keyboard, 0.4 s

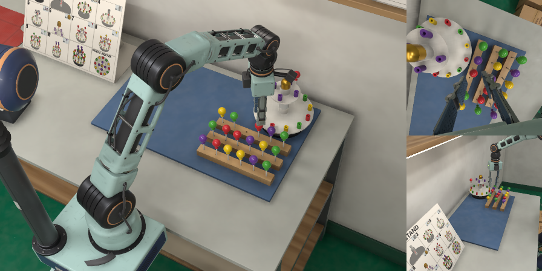R 94 1266 1073, 0 100 0, 8 0 -100, 39. Base. Camera 1421, -4 78 62, 100 6 0

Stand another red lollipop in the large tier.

> a1 f27 w3
